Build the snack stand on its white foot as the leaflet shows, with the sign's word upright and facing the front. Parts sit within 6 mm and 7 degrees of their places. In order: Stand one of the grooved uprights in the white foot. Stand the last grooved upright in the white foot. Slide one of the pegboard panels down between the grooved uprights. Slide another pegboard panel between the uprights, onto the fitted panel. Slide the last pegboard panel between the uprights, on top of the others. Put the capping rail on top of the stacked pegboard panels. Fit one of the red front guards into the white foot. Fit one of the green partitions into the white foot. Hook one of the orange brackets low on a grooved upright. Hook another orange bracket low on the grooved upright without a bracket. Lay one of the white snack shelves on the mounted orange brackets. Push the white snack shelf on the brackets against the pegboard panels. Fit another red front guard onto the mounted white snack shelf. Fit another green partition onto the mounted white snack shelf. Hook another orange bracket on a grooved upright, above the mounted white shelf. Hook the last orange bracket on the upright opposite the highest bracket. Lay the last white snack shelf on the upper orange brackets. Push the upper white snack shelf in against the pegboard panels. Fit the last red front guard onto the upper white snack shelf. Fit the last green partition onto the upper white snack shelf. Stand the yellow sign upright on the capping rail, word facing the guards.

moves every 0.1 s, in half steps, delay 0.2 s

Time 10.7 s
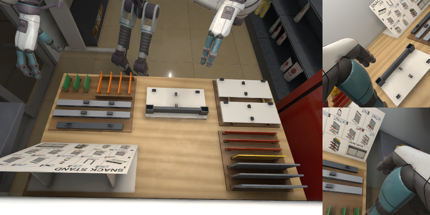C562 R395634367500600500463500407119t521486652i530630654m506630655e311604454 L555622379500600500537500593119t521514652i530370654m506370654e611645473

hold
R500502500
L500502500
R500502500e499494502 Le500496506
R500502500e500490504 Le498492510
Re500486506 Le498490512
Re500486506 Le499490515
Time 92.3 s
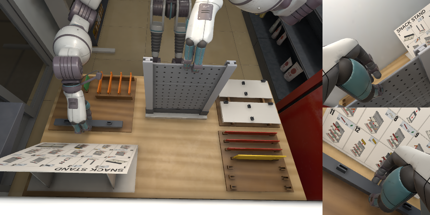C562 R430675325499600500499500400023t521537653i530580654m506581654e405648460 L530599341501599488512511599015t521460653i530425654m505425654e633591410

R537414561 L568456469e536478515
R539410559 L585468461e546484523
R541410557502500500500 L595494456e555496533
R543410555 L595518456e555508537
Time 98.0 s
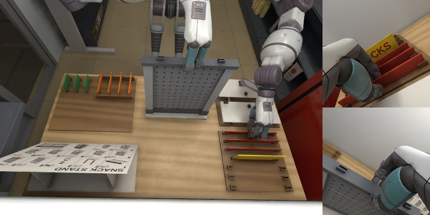C562 R528598341498600499497499400023t521537653i530580654m506581654e429585406 L616684316501595468502532595013t521459653i529425655m506425654e670622458

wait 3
Rt501513497i500492498m500495499 Lt500498500i500503500m499502500
Rt500501500i500499500m500499500 Lt500496500i500505500m499504500
Rt500499500i500501500m500501500 Li500505500m500504500
Lt500496500i500506500m500505500
Rt500500499i500501500m500501500 Lt500496500i500506500m500505500
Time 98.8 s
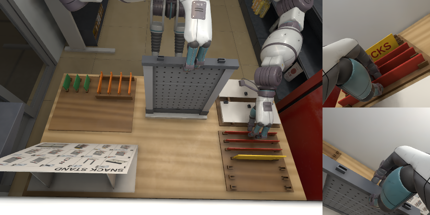C562 R528598341498600499497499400026t521535653i530581655m506582655e429585406 L616684316501595468502532595007t522456653i529430655m506428654e670622458

Ri500501500m500501500 Lm500505500
Rt500496500i500505500m500505500 Lt500501500i500502499m500502500
Rt500495501i500505500 Lt500494498i500506498m500501499
Lt501486495i500510496m500503498
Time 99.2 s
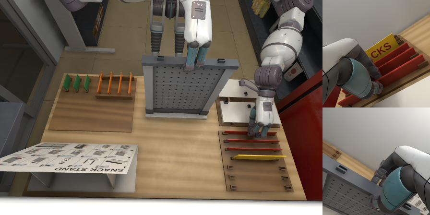C562 R528598341498600499497499400030t521533653i531583655m506584654e429585406 L616684316501595468502532595002t521455654i530433655m506432655e670622458

Ri499501500m500501500 Lt502481493i500513495m501505497
R500492500 L500492500
R500476500 L500474500i499513495
R500462502 L500452504m500505498
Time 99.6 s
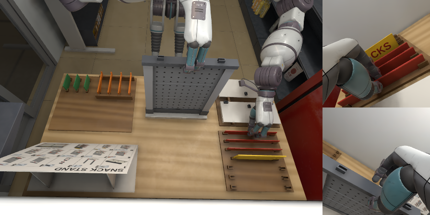C562 R528597341498600499497499400038t521529654i530587655m506587654e429585406 L616683316501595469502531595000t522453653i531434655m506433654e670622458

R498456502 L498438512
R484454506500496500500 L492432530504500500500
R462448513498490502500 L485426554506500502500
R434450519498486502500 L475428574508500502500e538454529
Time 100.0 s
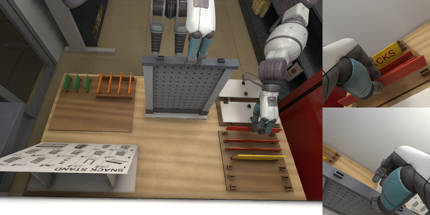C562 R527588342498600499499499400038t521529654i530587655m506587654e429581405 L615671320501595469501531595000t522453653i530434655m506433654e674617460

R412462527498480502500e417488539 L469436589510500500500e537454531
R400480530498476502500e401500552 L461444593510500500500e530462528
R396498530498474502500e397512564 L451452589510500500500
R396516530498472502500e397522572 L443464585512500500500
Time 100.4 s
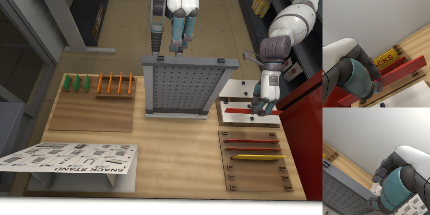C562 R508580348496600496515496401038t521529654i530587655m506587654e413578413 L608656340500597475501525597000t522453653i530434655m506433654e681608467

R400526530496470502500e399526582 L431468577512500500500
R404540530498468504500e403530588 L419480567512498500500
R406546530498468504500e409526593 L405486556510500500500
R408556527496466504500 L397498546508500500500
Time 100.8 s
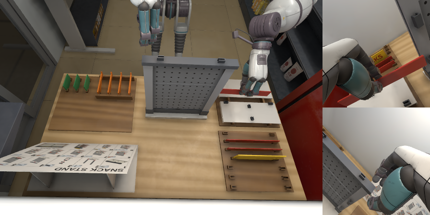C562 R486586354495600492538494408038t521529654i530587655m506587654e391583430 L592650356500598481500519598000t522453653i530434655m506433654e682607467

R412562525496464502500 L395508538
R416566527498464502500 L390514532
R418568525498464504500 L390518526502500500500e431554441
R422570525496464504500 L392524522e427554441
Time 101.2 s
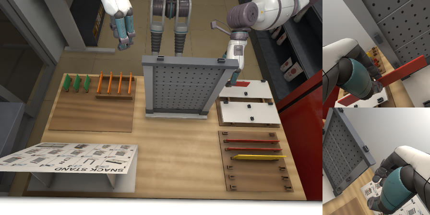C562 R470598359495599488558493419038t521529654i530587655m506587654e374588452 L572652363500599484500516599000t522453653i530434655m506433654e671617456

R424572523496464502500 L394530522e421556445
R426578525498464502500 L394538522e417558453
R426576523496464504500 L396540516e417554459
R426578523496464504500 L406550515e424550471
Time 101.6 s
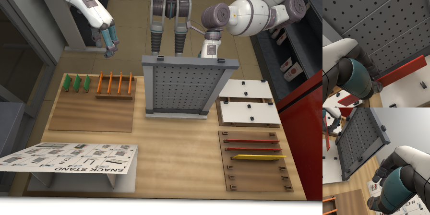C562 R454613365495598483578493438038t521529654i530587655m506587654e364589471 L549658368500599484500516599000t522453653i530434655m506433654e655629445

R428584523496464502500 L424560515e436548485
R430580523496466502500 L448556511e456538497
R430580523498468504500 L474552506e478526506
R432580523498468504500 L490538502e494514508
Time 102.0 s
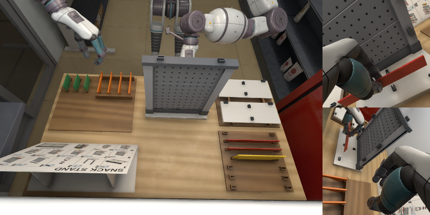C562 R438630370498598478592493461038t521529654i530587655m506587654e359587485 L532670371501599485500515599000t522453653i530434655m506433654e641639441

R436582521496470504500 L500518500
R436586521496472504500
R440588519498474504500
R448592517498478504500
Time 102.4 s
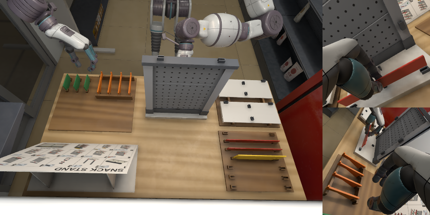C562 R424648374501597475598495483038t521529654i530587655m506587654e357587492 L531675371500599484500516599000t522453653i530434655m506433654e640640442

R460594513498480504500
R474582508498484502500e506522492
R490562504500492502500e506516490
R498536500500496502500
